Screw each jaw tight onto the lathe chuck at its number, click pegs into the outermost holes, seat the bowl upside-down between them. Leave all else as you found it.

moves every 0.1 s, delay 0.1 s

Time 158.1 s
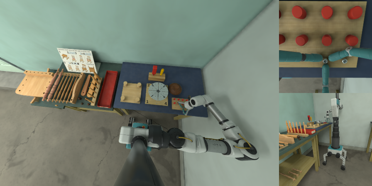C569 R615754304500600500581500442014t500487667i512507667m488507667e645654224

Rt500504500i496498500m504497500
Rt500501500i500499500m500499500
Ri499499499m501499499
hold
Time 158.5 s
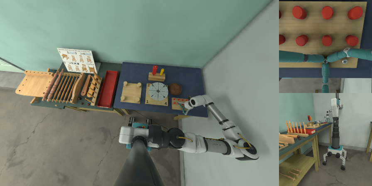C569 R615754304500600500581500442008t500490667i509505668m491505668e645654224

Ri498499499
hold
hold
R499500499
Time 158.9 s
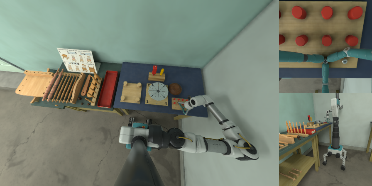C569 R615754304500600500581500442008t500490667i509505667m491505667e645654224

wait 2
R499498499
R499496499
R498493499
R498490500
R498489500
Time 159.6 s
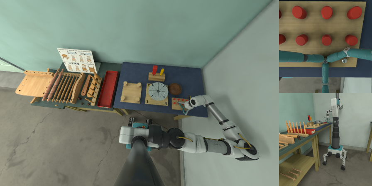C569 R615753304500600500581500442008t500490667i509505667m491505667e645654224

R498488500
R497485501
R494481503
R486476508
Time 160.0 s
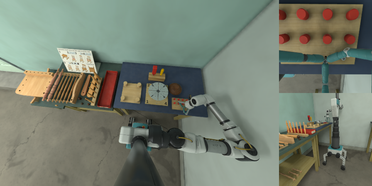C569 R615749304500600500581500442008t500490667i509505667m491505667e645654223

R476472515
R464470523
R455469529
R448470534e503499557
